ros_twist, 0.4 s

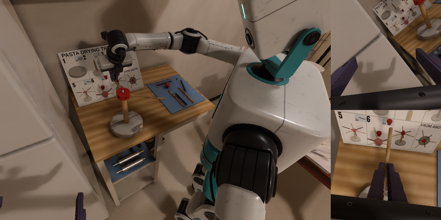R 641 -44 238, 42 -25 -87, -51 -86 0, 8. L 383 460 317, 74 -58 -33, -67 -61 -43, 128. Base. Camera 143 439 716, 28 -64 -72, -88 -48 9

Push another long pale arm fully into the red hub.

right_twist: {linear: {x: -0.017, y: 0.010, z: 0.001}, angular: {x: 0.02, y: 0.01, z: 0.00}}
right_gripper: {position: 0.000}
left_twist: {linear: {x: 0.000, y: 0.000, z: 0.000}, angular: {x: 0.00, y: 0.00, z: 0.00}}
left_gripper: {position: 0.128}
cmd_vel: {linear: {x: 0.000, y: 0.000}, angular: {z: 0.000}}
